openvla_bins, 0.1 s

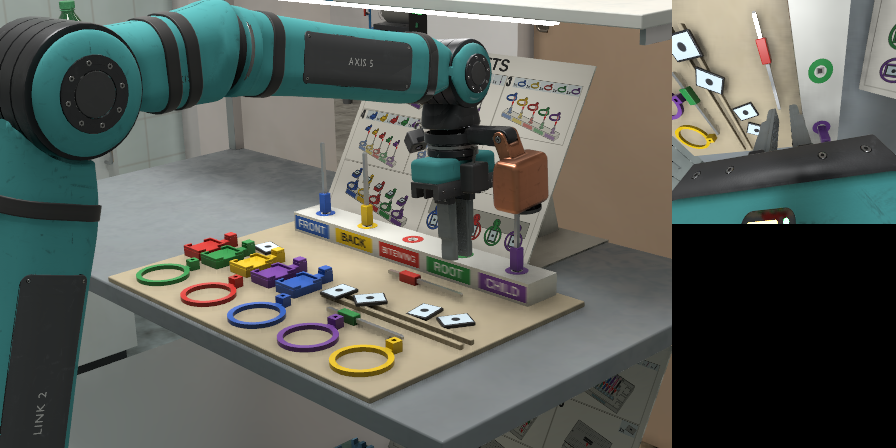R 155 31 1433, 6 98 20, 73 -18 66, 17. Camera 545, -4 -95 -31

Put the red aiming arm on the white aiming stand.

124 129 130 140 126 137 39
